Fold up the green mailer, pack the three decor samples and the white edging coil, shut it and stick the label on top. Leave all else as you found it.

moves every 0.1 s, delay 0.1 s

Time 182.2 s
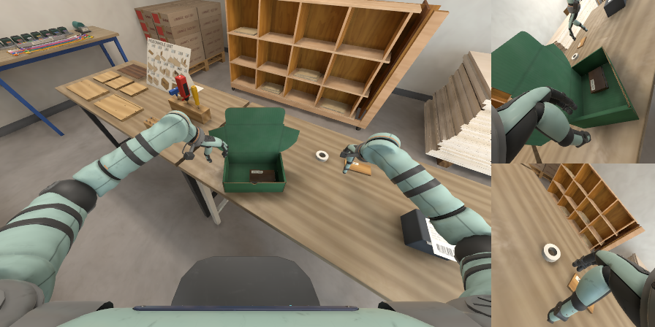C551 R602630353499600500531501595081t512492604i518586605m503586605e619591261 L473620350500600500413500450043t512489605i517433605m504432605e401586289 E500549

R549504515500506499500
R548505516501506499500
R536503512501504499500
R516500505
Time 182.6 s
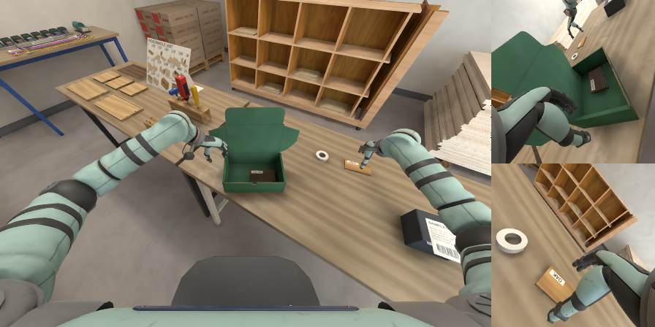C551 R625633361499600499540501592081t512492604i518586605m503586605e619588265 L473620350500600500413500450043t512489605i517433605m504432605e401586289 E500549

hold
hold
hold
hold
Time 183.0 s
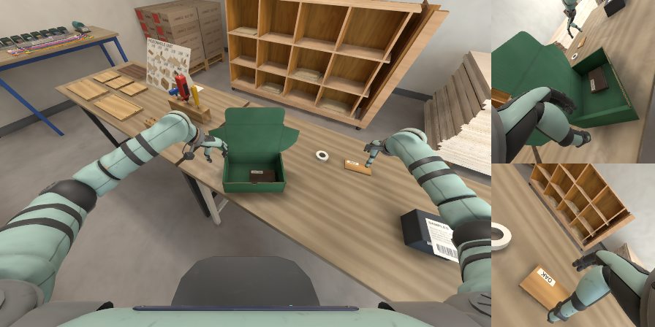C551 R629633362500600500541500591081t512492604i518586605m503586605e618587266 L473620349500600500413500450043t512489605i517433605m504432605e401586288 E500549

hold
R498498500
hold
R498498499
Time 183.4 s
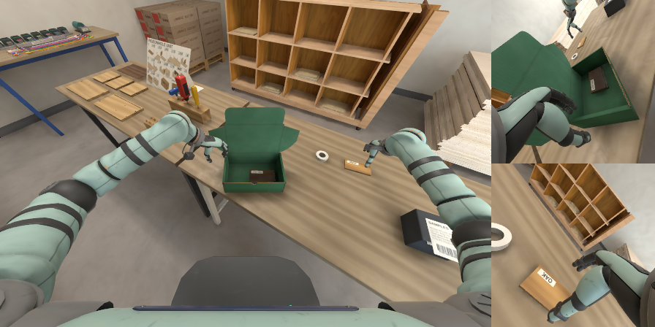C551 R629633362500600500541500591081t512492604i518586605m503586605e618587267 L473620349500600499413500450043t512489605i517433605m504432605e401586288 E500549

hold
hold
R499516499
R499533499500499500500t500504501i500498500m500498500
R500531499t500506501i500499500m500499500
